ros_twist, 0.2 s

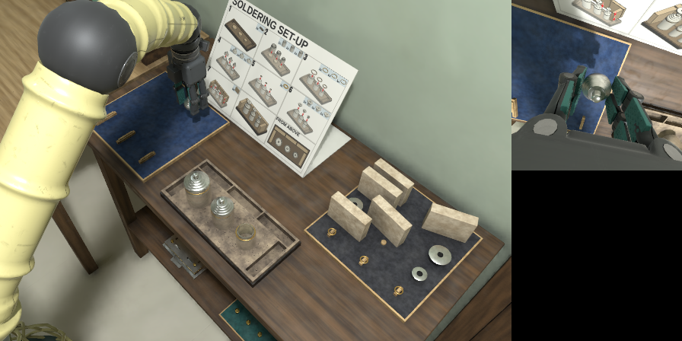R 818 -28 110, 0 0 -100, -17 -98 -1, 42. Camera 199 -687 977, 49 36 -79, 60 -80 0

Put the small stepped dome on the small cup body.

twist: {linear: {x: -0.064, y: -0.082, z: 0.146}, angular: {x: 0.00, y: 0.00, z: 0.00}}
gripper: {position: 0.038}
